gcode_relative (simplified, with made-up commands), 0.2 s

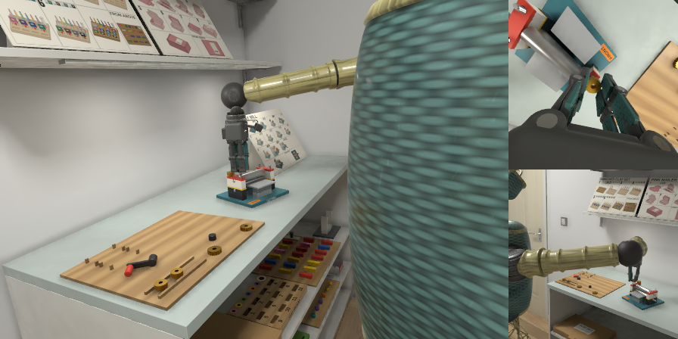R 804 -178 134, 0 1 -100, -57 82 1, 22. Base. Camera -102 480 395, 76 -60 -24, -63 -77 -7

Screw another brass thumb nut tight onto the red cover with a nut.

G91 G1 X0.0 Y0.1 Z-6.4 A0.0 B0.0 C0.0 S0.1
